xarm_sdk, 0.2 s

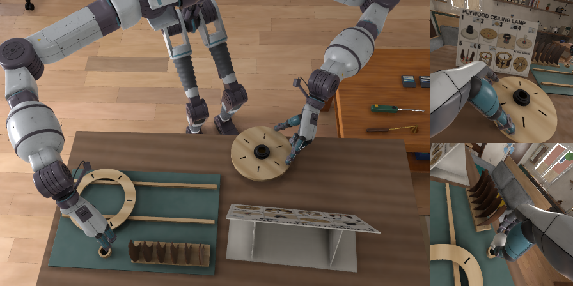R 724 -643 128, 6 -5 -100, 95 32 4, 35, tips 22 30 153, 34 85 154, 8 86 155. L 654 35 83, -13 -63 -77, -98 21 -1, 85, tips 21 13 152, 22 -129 152, 8 -54 93. Base. Camera 1276 -447 1394, -48 17 -86, 40 91 -4
right.set_servo_cartesian([724.2, -642.7, 128.4, 177.7, 3.8, 108.5])
right.set_gripper_position(248)
right.move_thumb(21.5, 30.4, 152.8)
right.move_index(33.6, 85.3, 154.5)
right.move_middle(8.4, 85.8, 154.6)
left.set_servo_cartesian([654.2, 35.4, 83.3, -179.2, -40.1, -102.9])
left.set_gripper_position(605)
left.move_thumb(21.2, 13.4, 151.9)
left.move_index(22.1, -129.2, 152.5)
left.move_middle(8.1, -53.9, 93.0)
base.move(0.0, 0.0, 0.0)

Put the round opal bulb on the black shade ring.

right.set_servo_cartesian([708.6, -598.0, 146.2, 175.0, 8.3, 116.1])
right.set_gripper_position(145)
right.move_thumb(23.5, 57.4, 145.3)
right.move_index(31.9, 71.5, 151.1)
right.move_middle(8.1, 71.0, 149.7)
left.set_servo_cartesian([653.8, 35.6, 83.6, -179.2, -40.0, -102.9])
left.set_gripper_position(604)
left.move_thumb(21.4, 13.5, 152.1)
left.move_index(22.0, -129.2, 152.5)
left.move_middle(8.1, -53.9, 92.9)
base.move(0.1, 0.1, 0.0)
